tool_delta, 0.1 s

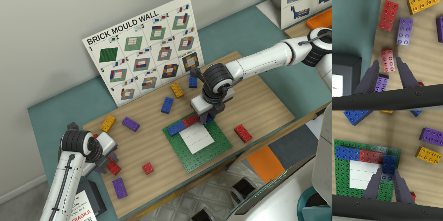R 102 761 325, 0 100 0, 87 0 49, 30. L -249 774 163, 0 100 0, 66 0 75, 45. Base. Camera 834, -6 90 43, 100 6 0

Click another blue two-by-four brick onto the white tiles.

R501501507500500500490 L500500500500500500500 B500500500
